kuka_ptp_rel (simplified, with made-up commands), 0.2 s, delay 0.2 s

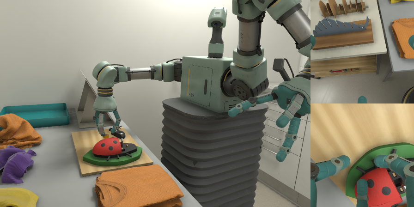R joints 84 28 -79 103 -137 123 96, 483 -106 89, 1 -1 -100, -43 90 -1, 42, tips 0 -30 146, 26 15 146, -24 14 146. L joints 150 13 94 135 -63 -97 -10, 309 499 269, 79 -2 -62, 18 -95 26, 142, tips 0 82 147, 71 -41 147, -71 -41 147. Torso joints 288. Base. Camera 761 832 444, -46 -85 -24, -88 47 3

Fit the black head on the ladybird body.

R: PTP_REL {A1 2.48, A2 6.29, A3 -2.04, A4 7.89, A5 2.05, A6 -2.44, A7 -12.72}
R: GRIP(45.8)
